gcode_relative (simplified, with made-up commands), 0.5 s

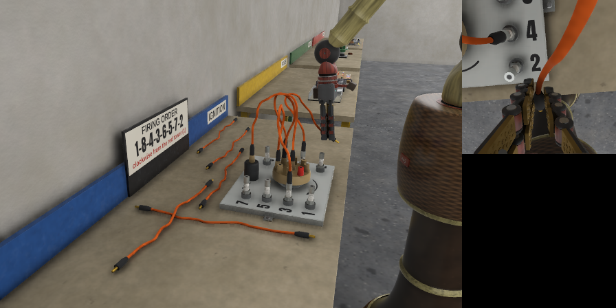R 416 -138 140, -10 9 -99, -40 -92 -5, 13. Base. Camera 787 1130 572, -2 -93 -37, -100 2 1

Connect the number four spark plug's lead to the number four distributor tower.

G91 G1 X21.6 Y94.7 Z9.1 A-9.8 B4.1 C-29.7 S0.2
